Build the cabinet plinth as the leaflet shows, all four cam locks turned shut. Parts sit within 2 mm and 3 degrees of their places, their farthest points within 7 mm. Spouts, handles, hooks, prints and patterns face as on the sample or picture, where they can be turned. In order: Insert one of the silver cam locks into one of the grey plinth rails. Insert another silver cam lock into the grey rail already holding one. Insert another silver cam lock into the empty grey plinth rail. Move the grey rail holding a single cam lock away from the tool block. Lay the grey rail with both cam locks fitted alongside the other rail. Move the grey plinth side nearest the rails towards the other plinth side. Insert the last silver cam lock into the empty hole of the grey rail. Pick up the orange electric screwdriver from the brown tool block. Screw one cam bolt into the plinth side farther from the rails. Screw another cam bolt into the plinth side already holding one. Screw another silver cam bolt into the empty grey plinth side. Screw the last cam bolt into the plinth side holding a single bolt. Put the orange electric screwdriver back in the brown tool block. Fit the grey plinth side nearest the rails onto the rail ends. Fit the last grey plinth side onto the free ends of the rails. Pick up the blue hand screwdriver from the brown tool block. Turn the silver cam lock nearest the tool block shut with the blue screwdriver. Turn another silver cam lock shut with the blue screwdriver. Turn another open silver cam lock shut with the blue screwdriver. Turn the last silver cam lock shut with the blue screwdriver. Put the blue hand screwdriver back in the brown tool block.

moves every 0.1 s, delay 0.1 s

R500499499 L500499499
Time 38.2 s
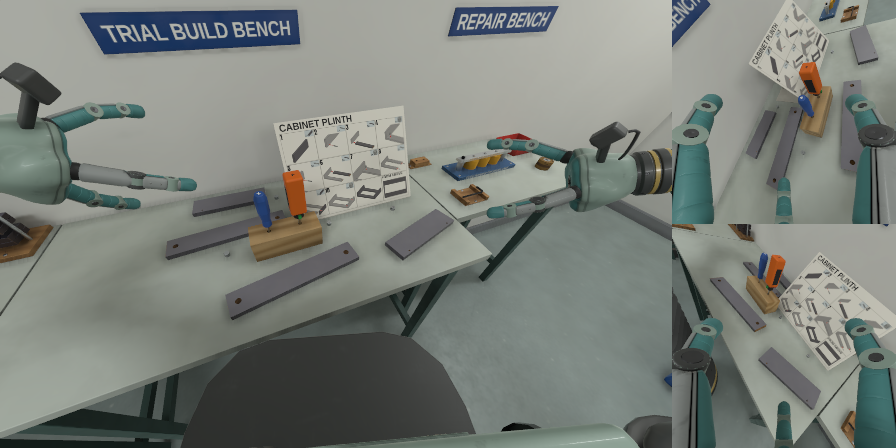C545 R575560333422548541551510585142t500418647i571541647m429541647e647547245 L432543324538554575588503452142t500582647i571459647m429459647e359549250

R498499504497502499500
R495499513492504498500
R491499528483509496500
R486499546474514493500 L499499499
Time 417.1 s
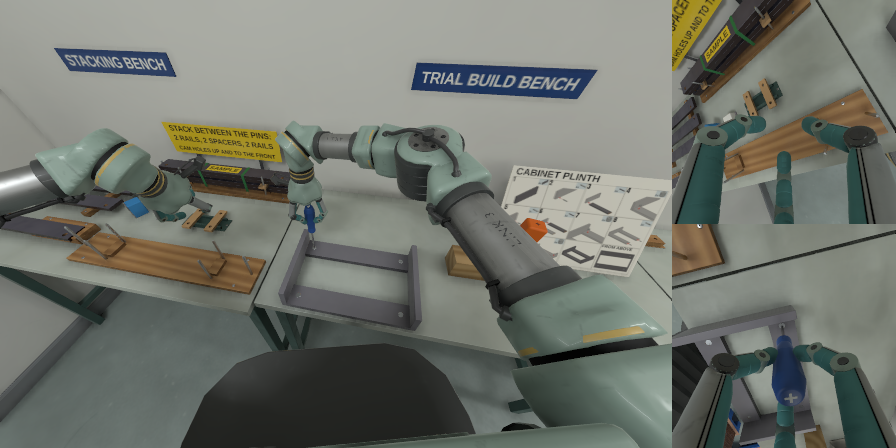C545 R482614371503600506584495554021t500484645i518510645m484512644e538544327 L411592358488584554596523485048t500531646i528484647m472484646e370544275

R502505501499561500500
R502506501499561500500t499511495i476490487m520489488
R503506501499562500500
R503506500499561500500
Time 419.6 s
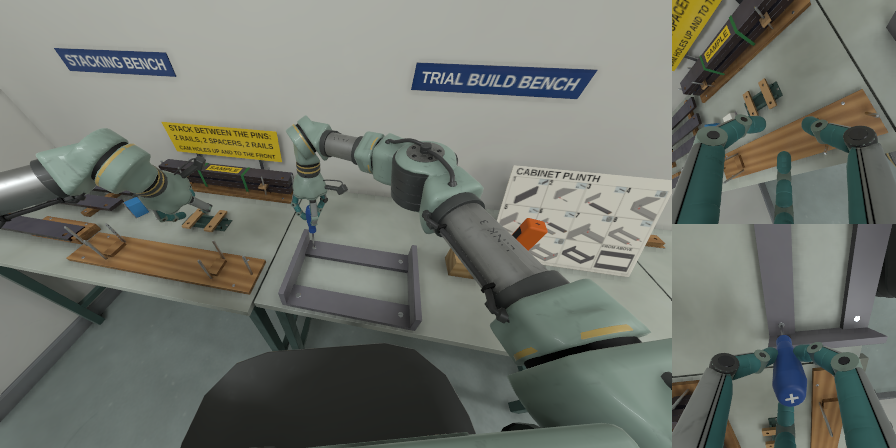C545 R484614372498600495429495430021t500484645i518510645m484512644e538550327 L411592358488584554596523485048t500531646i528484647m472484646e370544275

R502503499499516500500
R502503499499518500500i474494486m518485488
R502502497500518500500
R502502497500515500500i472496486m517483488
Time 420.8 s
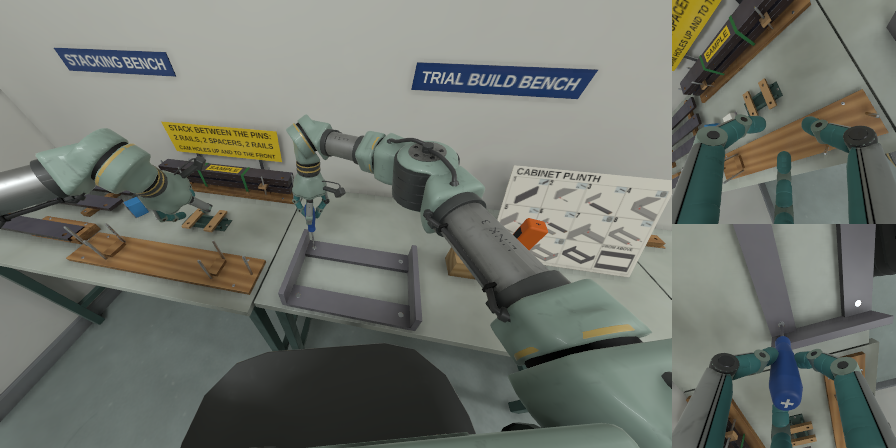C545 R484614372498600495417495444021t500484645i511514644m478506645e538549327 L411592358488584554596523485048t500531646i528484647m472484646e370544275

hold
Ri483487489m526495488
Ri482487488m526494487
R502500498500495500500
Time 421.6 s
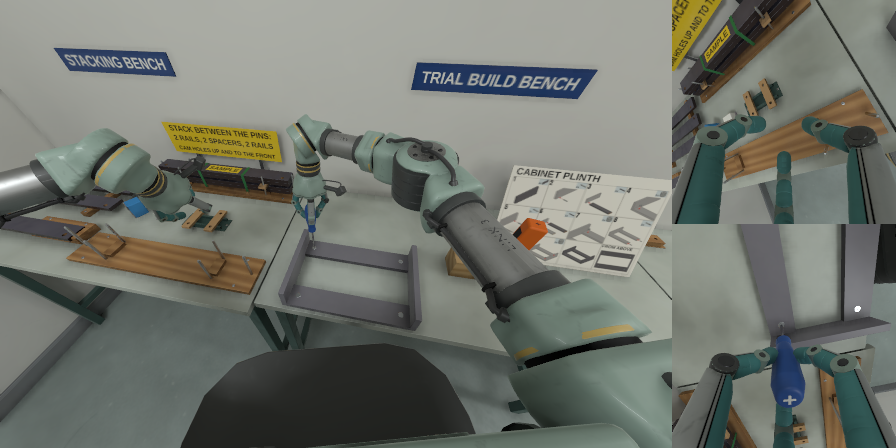C545 R484614372498600495423495437021t500484645i515511645m482510645e538549327 L411592358488584554596523485048t500531646i528484647m472484646e370544275

R515482497499488501500
R532481495498487502500t499512494i480488487
R549481493497483502500
R565482491496478503500
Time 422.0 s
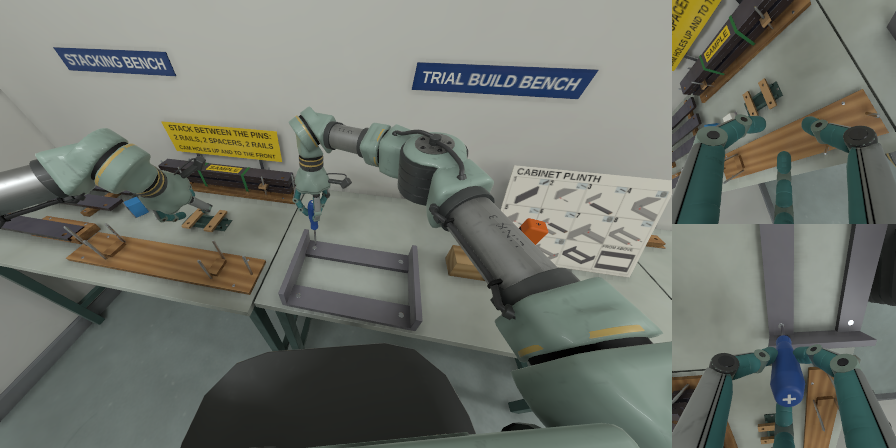C545 R489609371498600493435493424021t500484645i516511645m482510645e546545328 L411592358489584554596523485048t500531646i528484647m472484646e370544275

R576482489496475504500
R580483487496472504500
R582483486497471504500
R582484485498470504500
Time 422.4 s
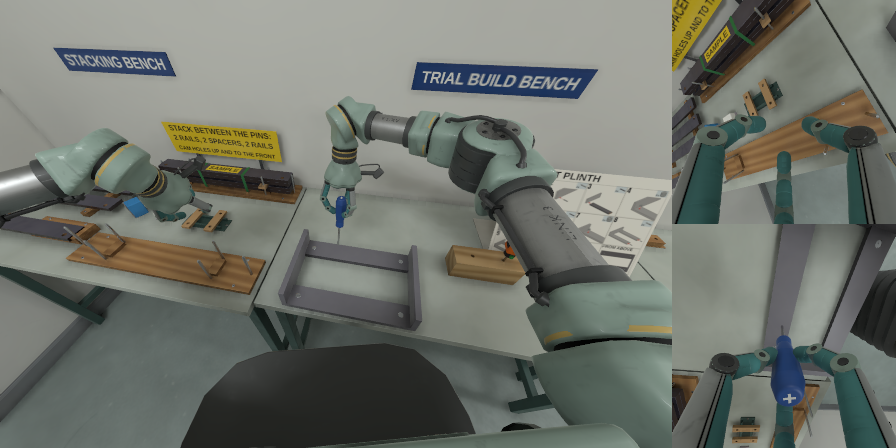C545 R512603368497599488459488410021t500484645i516510645m483511645e570540327 L411592358488584554596523485048t500531646i528484647m472484646e369544274

R582485486498469503500
R583486485499468503500
R583487486500468503500
R584488486500468503500
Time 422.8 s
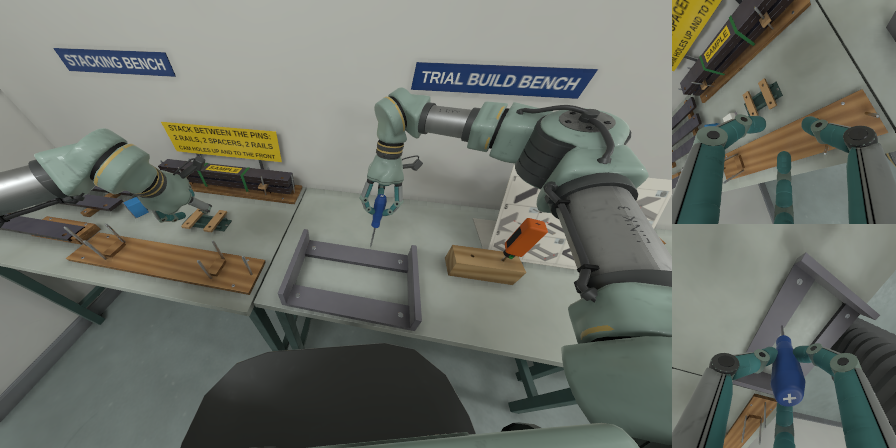C545 R535600365497599486488486402021t500484645i517510645m483511645e586536322 L410592358489584554596523485048t500531646i528484647m472484646e369544274

R583490486501469502500
R583491485502469502500
R582492485503469501500
R583494485503469501500
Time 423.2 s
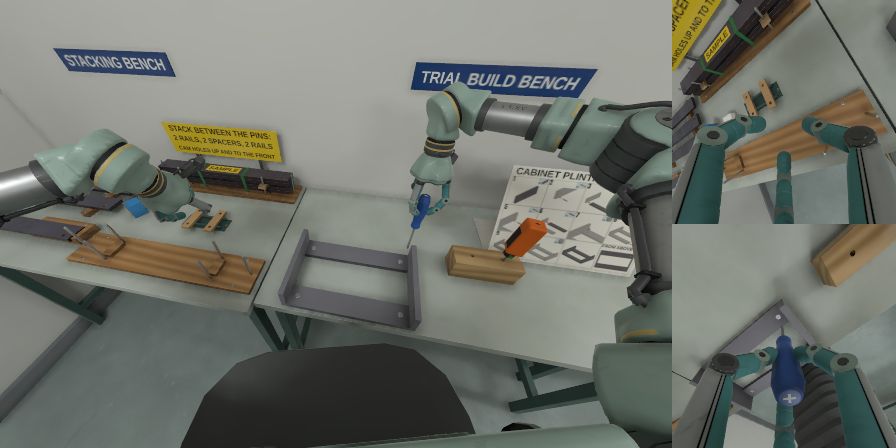C545 R561596361499599487522487403021t500484645i517510645m483511645e605532312 L410592358488584554596523485048t500531646i528484647m472484646e369544274

R583495486503469501500
R579497487503471500500
R574498487504473500500
R561499489503478500500
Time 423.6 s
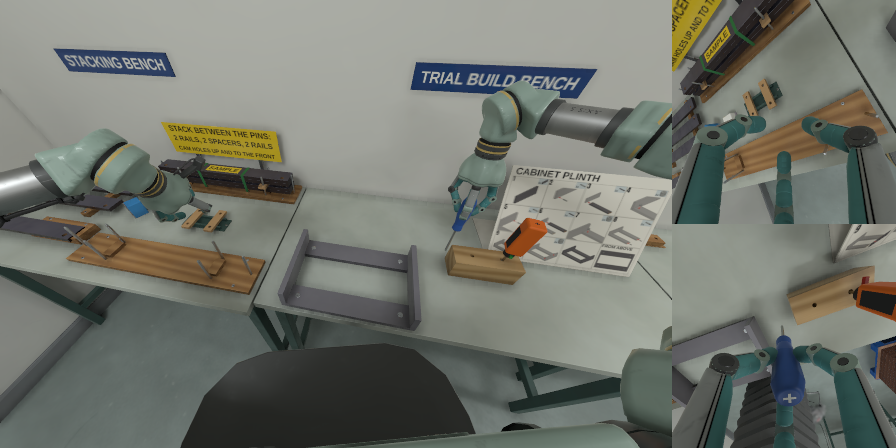C545 R591595357502600491556491418021t500484645i517510645m483511645e623531297 L410592358488584554596523485048t500531646i528484647m472484646e369544275

R547499491503483500500
R528498495501489499500
R514498497501494499500
R504498498
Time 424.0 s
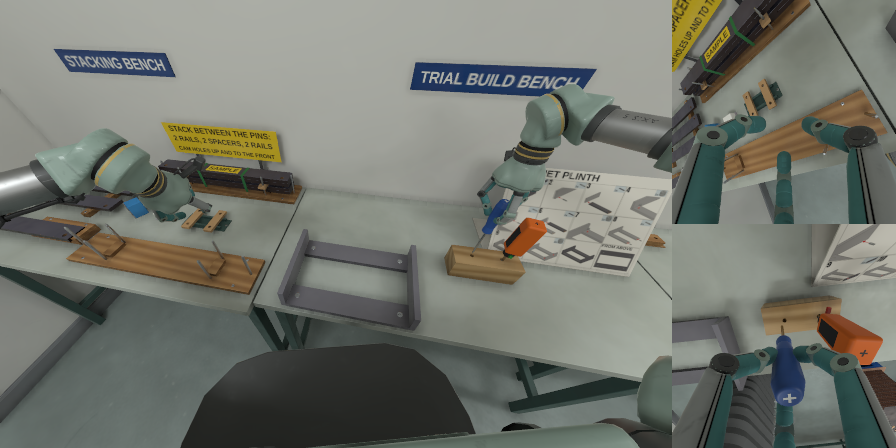C545 R605595355503600494570494428021t500484645i517510645m483511645e627532292 L410592358488584554596523485048t500531646i528484647m472484646e369544275

hold
hold
hold
hold
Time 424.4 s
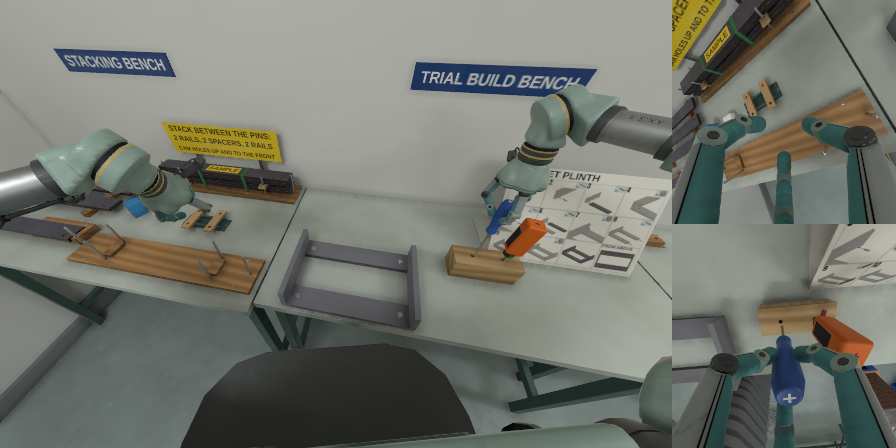C545 R606595354504600495571493430021t500484645i517510645m483511645e628532291 L410592358488584554596523485048t500531646i528484647m472484646e369544275

hold
hold
R498498499
hold
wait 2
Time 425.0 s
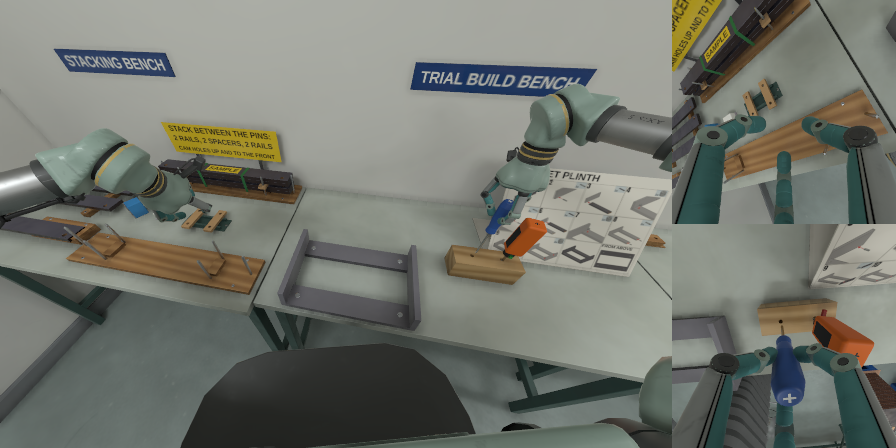C545 R606595354504600495571493430021t500484645i517510645m483511645e628532291 L410592358488584554596523485048t500531646i528484647m472484646e369544275

hold
R498503497502500500500
R496507496503500499500
R496510496503500499500
R497509496503500499500
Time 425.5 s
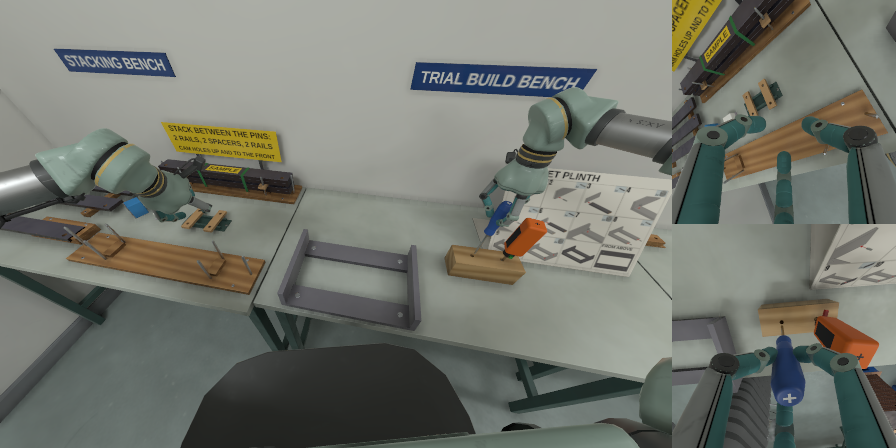C545 R605597354504600497571495430021t500484645i517510645m483511645e629533290 L410592358488584554596523485048t500531646i528484647m472484646e369544275

R498508497
R499508498
R499508499
R499508499
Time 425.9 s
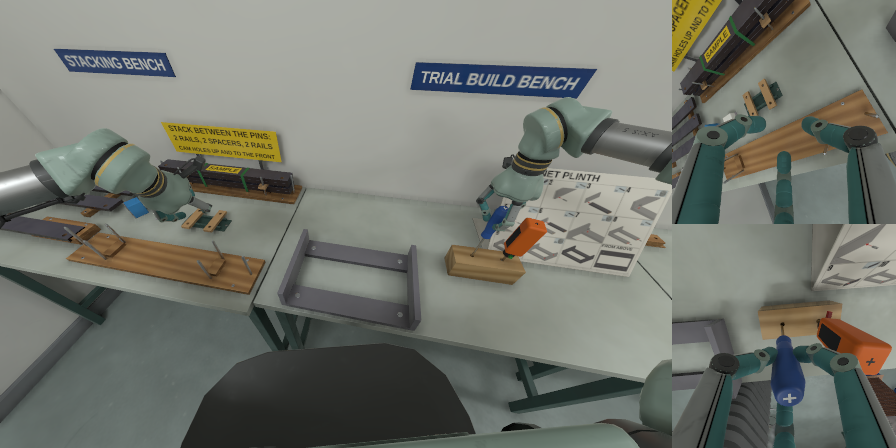C545 R604600354505600498571495430021t500484645i517510645m483511645e629534290 L410592358488584554596523485048t500531646i528484647m472484646e369544275

R499508499
R500507498
R500505498
hold
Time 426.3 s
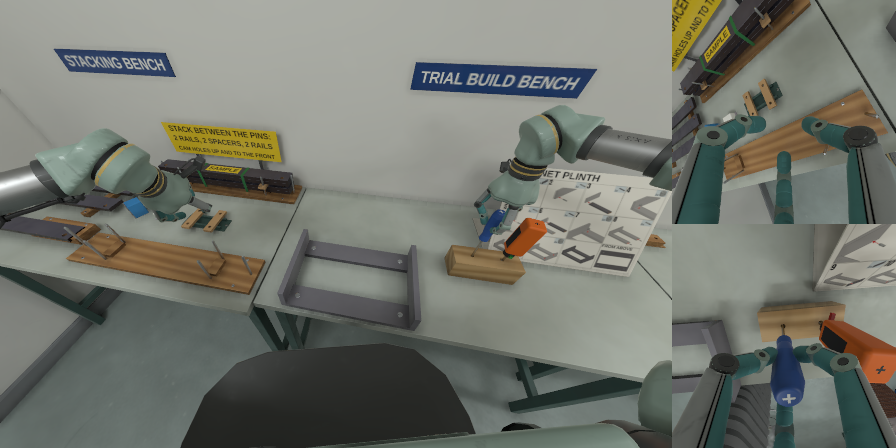C545 R604603354505600498571495430021t500484645i517510645m483511645e630536290 L410592358488584554596523485048t500531646i528484647m472484646e369544275

hold
hold
R499504498
R500511498
R500518499
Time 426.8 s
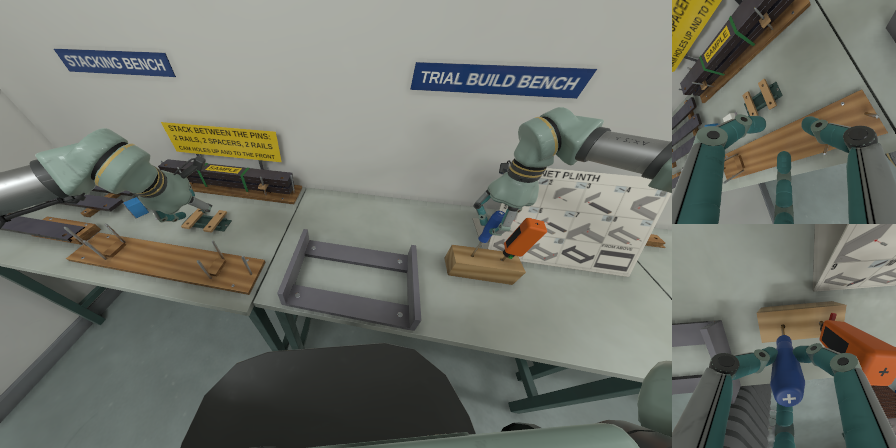C545 R604604354505600498571495430021t500484645i517510645m483511645e630537290 L410592358488584554596523485048t500531646i528484647m472484646e369544275

R500522499
R500521499
R500519498
R500514498
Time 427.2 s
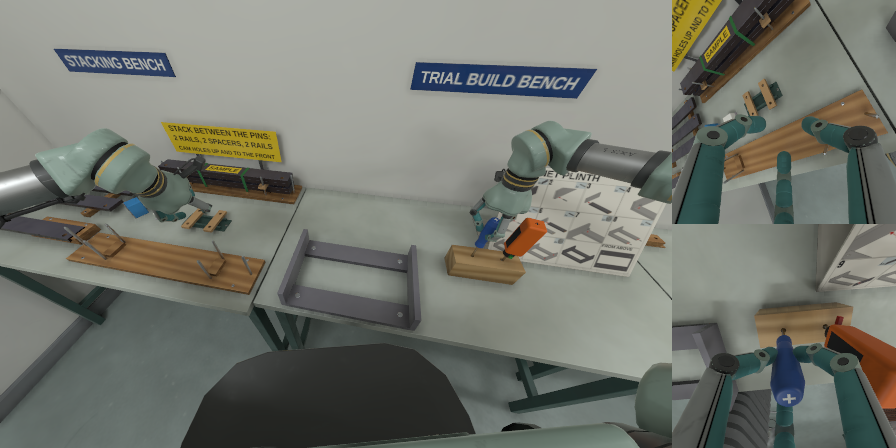C545 R604611354505600498571495430021t500484645i517510645m483511645e630540291 L410592358488584554596523485048t500531646i528484647m472484646e369544275

R499511498
R499506499
R500503499t499509496i484491491m518493491
Rt500503499i494497498m506498498
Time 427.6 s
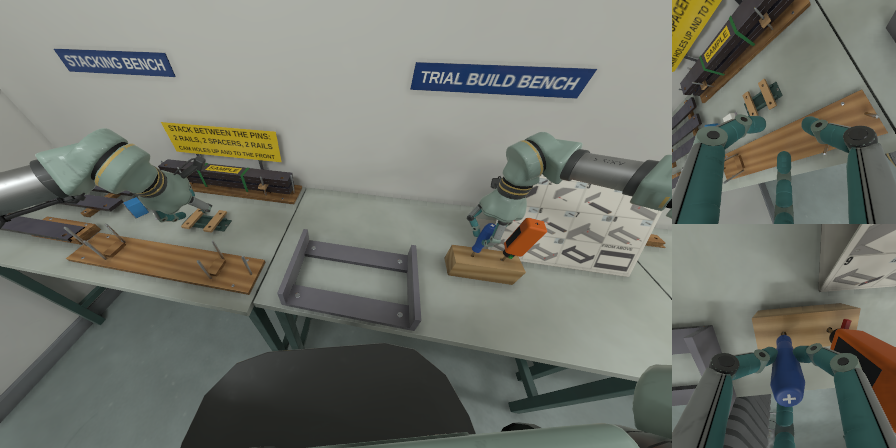C545 R604615354505600498571495430021t500484645i517510645m483511645e630541291 L410592358488584554596523485048t500531646i528484647m472484646e369544275

Rt500499500i501500500m499500500
Rt500498500i501501500m498501500
Rt500497500i502502500m497502500
Rt500496500i503502500m497502500
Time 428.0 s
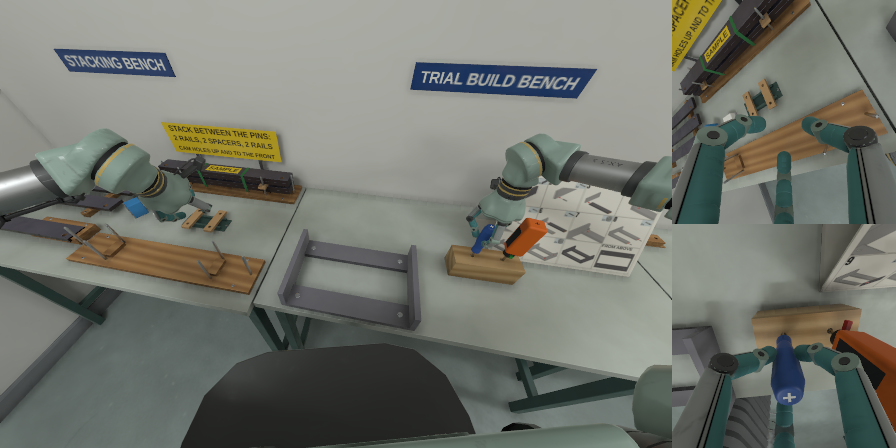C545 R605615354505600498571495430025t500482646i519511646m481512645e630542291 L410592358488584554596523485048t500531646i528484647m472484646e369544275

Rt500489500i509505500m492505500
Rt500489501i507503501m493503501
Rm495502501
Ri502501501
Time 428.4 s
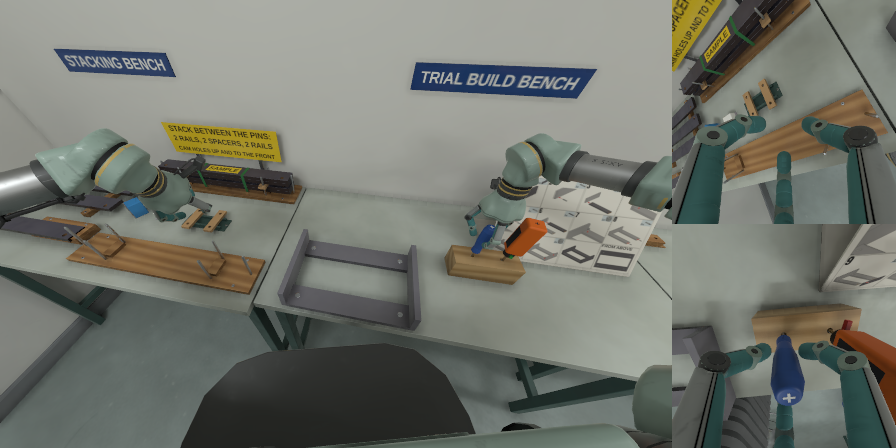C545 R605615354505600498571495430041t500473646i525515646m475515645e630542291 L410592358488584554596523485048t500531646i528484647m472484646e369544275

hold
Rt500499500
Ri501500500
hold
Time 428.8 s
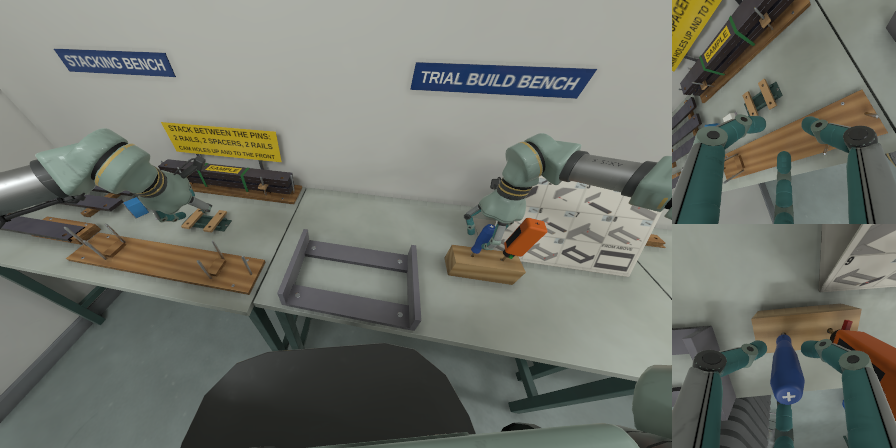C545 R605615354505600498571495430046t500469647i526516647m473516646e630542291 L410592358488584554596523485048t500531646i528484647m472484646e369544275

hold
hold
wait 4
R499489499
R499479499
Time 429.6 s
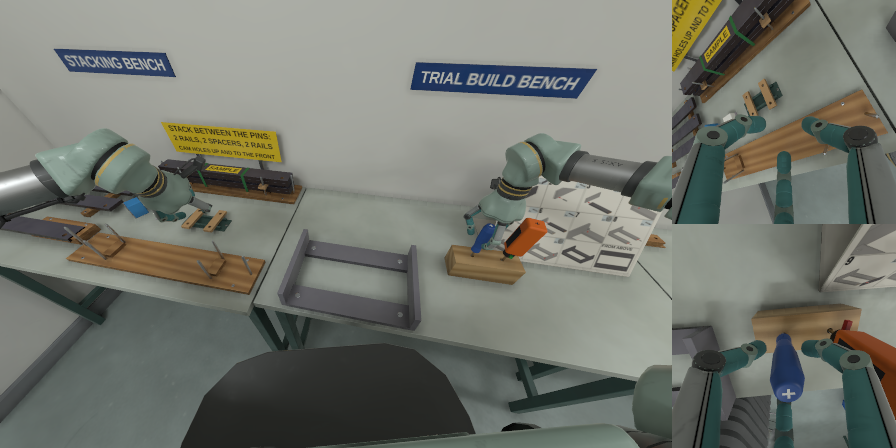C545 R605615354505600498571495430046t500469647i527515647m473516646e630542291 L410592358488584554596523485048t500531646i528484647m472484646e369544275

R499466499
R500459498
R500459498
R500464498
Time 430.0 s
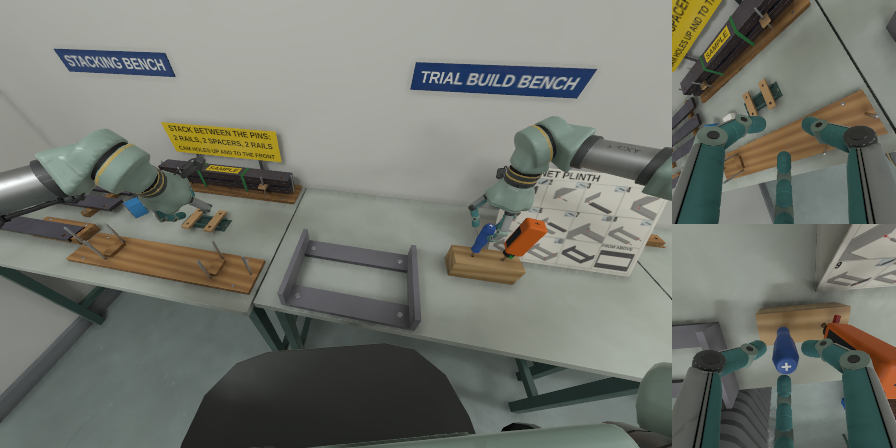C545 R604606354505600498571496430046t500469647i527515647m473516646e630538290 L410592358488584554596523485048t500531646i528484647m472484646e369544275

R500476499
hold
hold
hold
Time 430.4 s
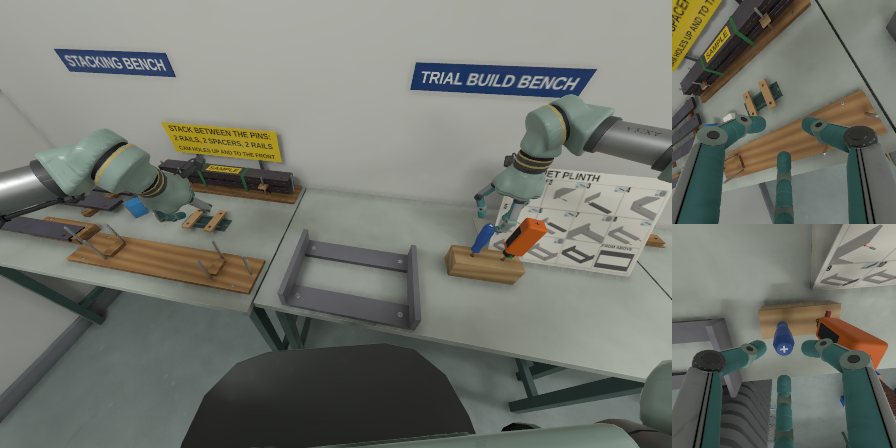C545 R605598354505600498571495430046t500469647i527515647m473516646e630534289 L410592358488584554596523485048t500531646i528484647m472484646e369544275

hold
hold
hold
hold
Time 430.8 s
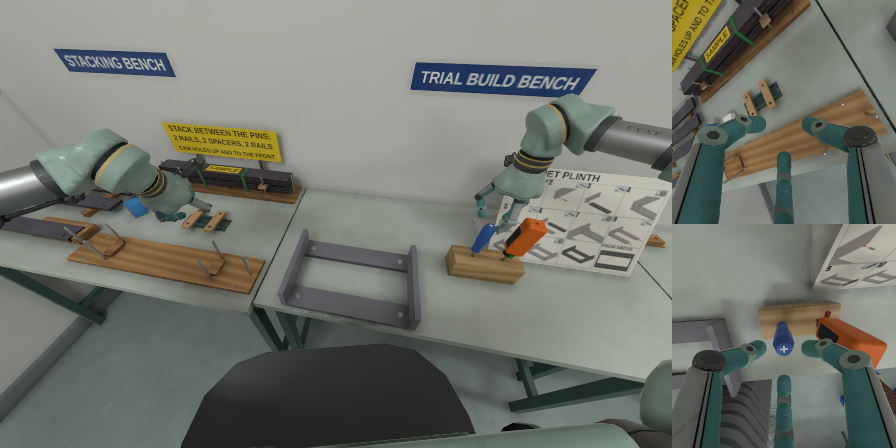C545 R605598354505600498571495430046t500469647i527515647m473516646e629534289 L410592358488584554596523485048t500531646i528484647m472484646e369544275

hold
hold
hold
